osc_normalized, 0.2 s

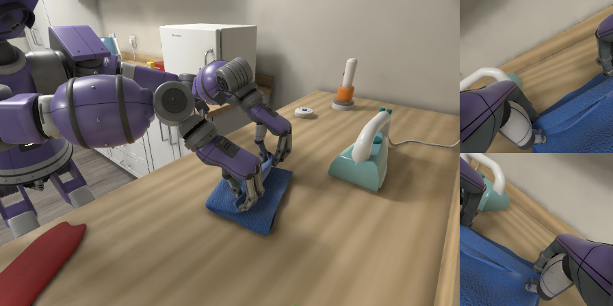R 666 201 48, 10 10 -99, 96 26 12, 4, tips 19 35 124, 21 54 124, 5 53 125, -13 52 122. L 630 357 48, 9 -5 -99, -96 -26 -7, 8, tips 15 -29 125, 18 -53 126, 3 -53 126, -13 -49 121. Camera 907 -120 371, -57 66 -49, 76 65 -1

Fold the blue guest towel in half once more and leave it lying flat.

[0.000, 0.000, 0.000, 0.000, 0.000, 0.000, 0.48, -0.010, -0.110, 0.019, 0.000, 0.087, 0.008, -0.004, 0.061, 0.002, 0.000, 0.051, 0.000, 0.000, 0.000, 0.000, 0.000, 0.000, 0.000, 0.50, -0.011, 0.114, 0.018, 0.005, -0.087, 0.004, 0.003, -0.066, 0.005, 0.004, -0.057, -0.004]
